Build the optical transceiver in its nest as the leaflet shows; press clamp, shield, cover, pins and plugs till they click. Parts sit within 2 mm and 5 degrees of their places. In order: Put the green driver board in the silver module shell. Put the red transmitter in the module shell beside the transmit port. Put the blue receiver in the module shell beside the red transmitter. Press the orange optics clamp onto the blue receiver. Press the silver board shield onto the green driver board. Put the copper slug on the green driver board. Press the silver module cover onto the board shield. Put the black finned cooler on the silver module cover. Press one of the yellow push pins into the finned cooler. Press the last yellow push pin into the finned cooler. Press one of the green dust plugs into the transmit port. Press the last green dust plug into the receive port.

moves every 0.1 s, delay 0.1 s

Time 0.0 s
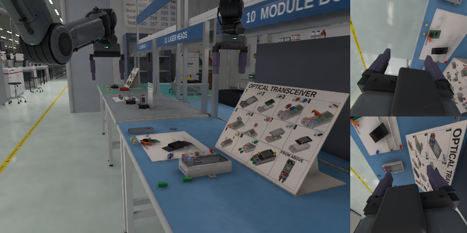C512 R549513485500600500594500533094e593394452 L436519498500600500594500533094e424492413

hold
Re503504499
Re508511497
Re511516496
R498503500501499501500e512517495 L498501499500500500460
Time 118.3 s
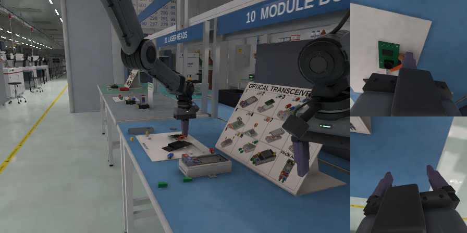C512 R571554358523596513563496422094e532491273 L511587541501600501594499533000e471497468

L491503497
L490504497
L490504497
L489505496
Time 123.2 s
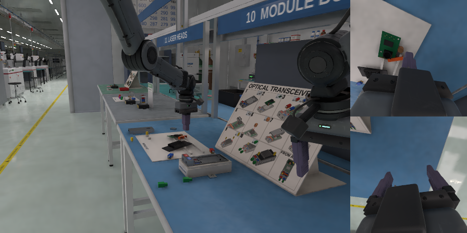C512 R571554357523597513563496422094e532491273 L512579542500600500583500555000e472497465

L493498492500467500500
L492500491500467500500
L492501492500467500500
L492501492500467501500
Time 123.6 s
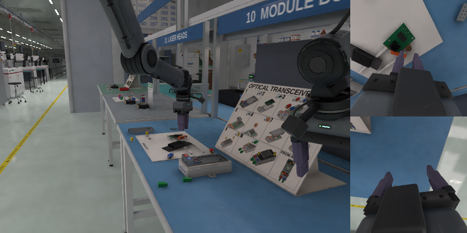C512 R571554357523597513563496422094e532491273 L508579538500600500540500592034e473501458

L492501492500467501500e499504492
L493501492500469500500
L492501492500472500500
L493500493500478500500
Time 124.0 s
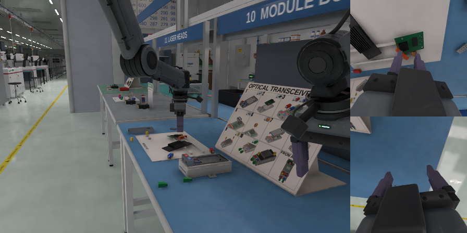C512 R571554357523597513563496422094e532491273 L505579534500600500493500600034e473502454

L494501494500483501500
L495501496500488501500
L497500497500493500500
hold
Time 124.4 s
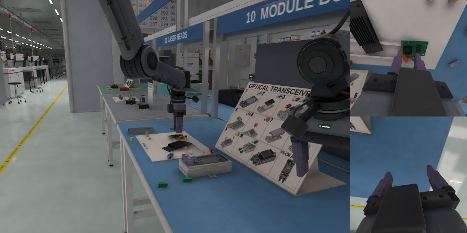C512 R571554358523597513563496422094e532491273 L503579532500600500474500596034e473503452

hold
hold
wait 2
L498502500496498499500
L497505499492497498500
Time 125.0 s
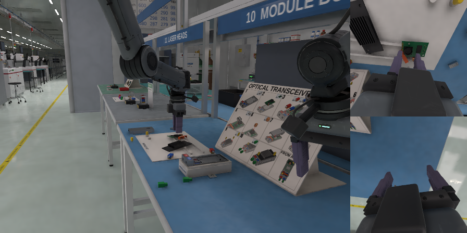C512 R571554357523597513563496422094e532491273 L503579532500600499473501596034e474503453

L497508499491496498500
L497510498491495498500
L499509498494497498500
L500506499
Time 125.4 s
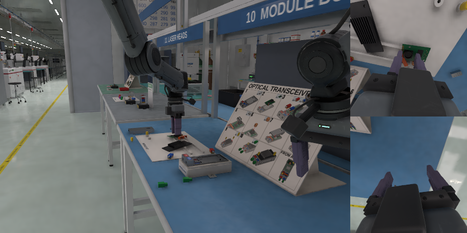C512 R571554358523597513563496422094e532491273 L501583531504599486467514593034e476499459

hold
hold
L500500500500500500466
hold
hold
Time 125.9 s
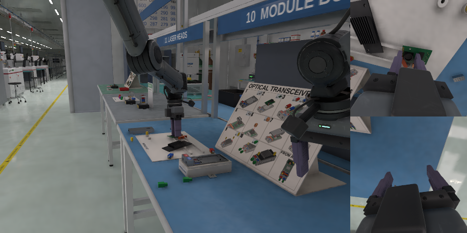C512 R571554357523597513563496422094e532491273 L502584531504599486467515593034e477499459

hold
hold
hold
hold
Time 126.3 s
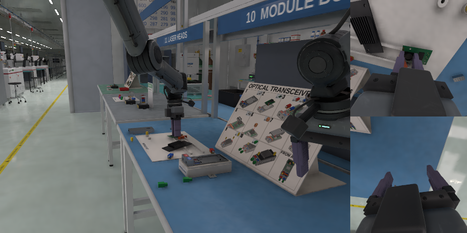C512 R571554357523597513563496422094e532491273 L502584531504599486467515593024e477499459

hold
L500497500
L500493500500499501500
L500487500500494502500
L502483500501487502500
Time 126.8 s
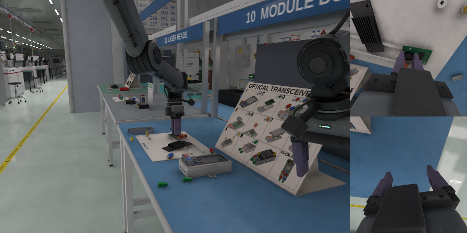C512 R571554357523597513563496422094e532491273 L501581531504599486463514592024e476500459

L507488498502478503500
L512496495503470505500
L514499494504466505500
L513500494504465504500
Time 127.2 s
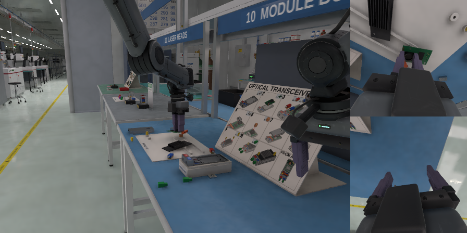C512 R571554357523597513563496422094e532491273 L505578530503600491433509574024e478500457

L511501495504466504500e516496493
L511502495504467504500e516495494
L508506497503471502500e515494495
L505511499503478501500
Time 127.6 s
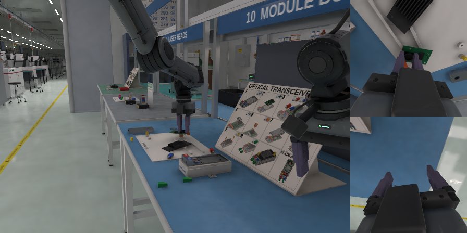C512 R571554357523597513563496422094e532491273 L510579527501600498405501531024e486498454

L501512500502488501500
L501511499
L500508500
L500505501
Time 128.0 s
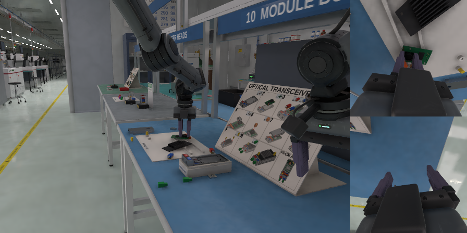C512 R571554357523597513563496422094e533491273 L511584527500600500401500516024e489496453

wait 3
L500501499500500500510
L500501499500500500508
hold
hold
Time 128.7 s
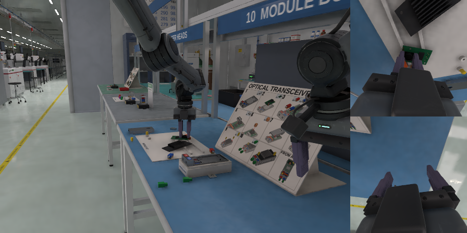C512 R571554358523597513563496422094e533491273 L511584527500600500401500516024e489496453

L500500500
L500498500
L500495500
L500491500
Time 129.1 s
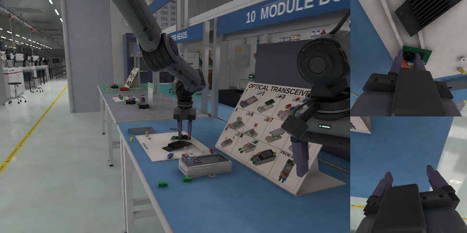C512 R571554357523597513563496422094e533491273 L511584527500600500401500516032e489496453

L500488500
L500490501
L500493500
L500496500
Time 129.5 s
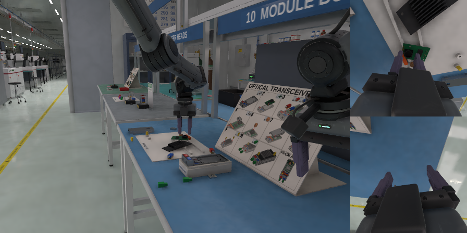C512 R571554357523597513563496422094e533491273 L511580527500600500401500516032e489496453

hold
hold
L499500502500504500494
L499500504500510500500
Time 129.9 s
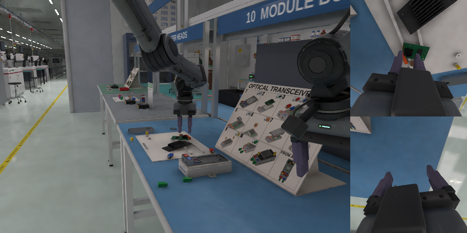C512 R571554357523597513563496422094e533491273 L511579527500600500401500517032e489496453

L498500505500519500500
L498500506500527500500
L497501507500533500500e484507502
L497501507500536500500
